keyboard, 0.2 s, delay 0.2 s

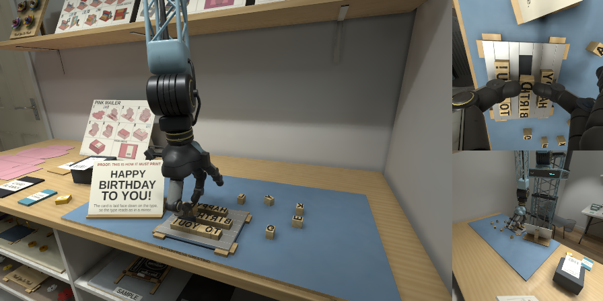R -97 312 511, 5 99 11, 37 -12 92, 16, tips 0 -22 158, 30 113 166, 0 18 160, -30 113 166. Camera 374, -1 31 95, 100 3 0

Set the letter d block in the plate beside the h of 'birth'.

> x15
